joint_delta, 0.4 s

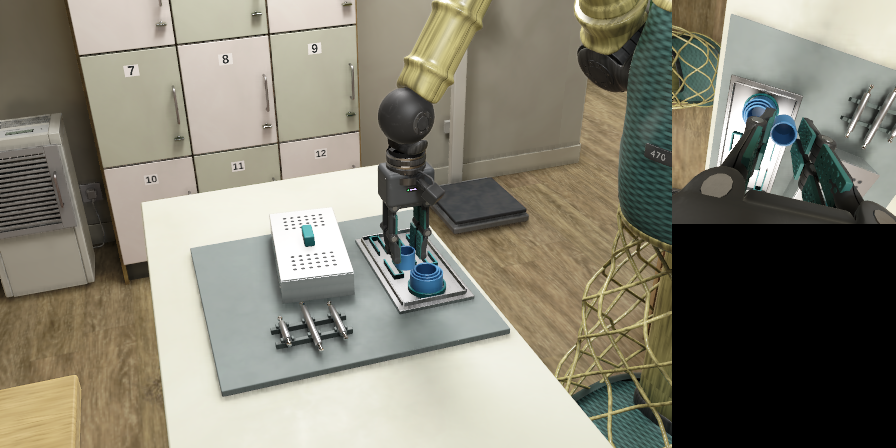R joints 147 -10 5 111 10 -35 -72, 685 -113 121, 0 0 -100, 96 -27 0, 32. Torso joints 625. Base. Camera 1325 762 763, -44 -76 -48, -85 52 -4

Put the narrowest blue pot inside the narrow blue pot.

R525498515556506530501497 B500500500
